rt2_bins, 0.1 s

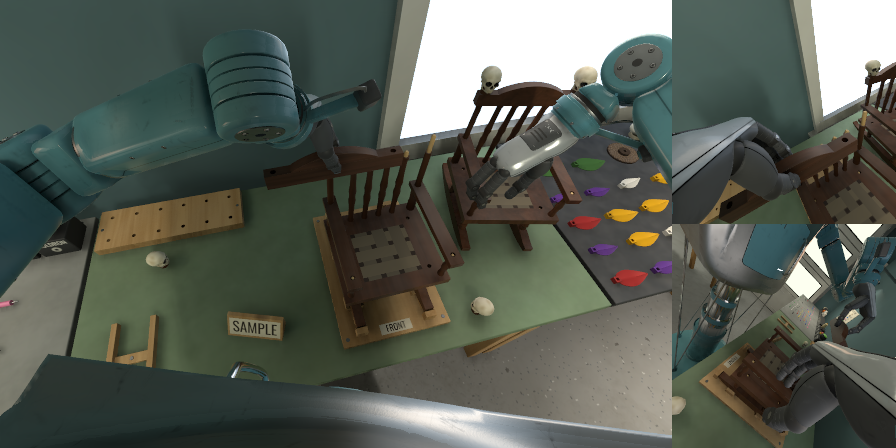R 462 -220 1047, 0 2 -100, -34 94 2, 41, tips 15 18 124, 24 75 125, 6 75 125. L 440 52 1124, 7 -36 -93, -94 -34 6, 13, tips 15 -32 124, 24 -60 125, 6 -60 125. Base. Camera 106 8 1459, 55 6 -84, 12 -99 0

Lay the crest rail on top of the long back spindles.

0 128 128 128 128 128 128 145 128 128 128 128 128 128 128 128 128 140 115 133 131 126 129 255 128 128 128 128 128 128 128 128 128 128 128 128
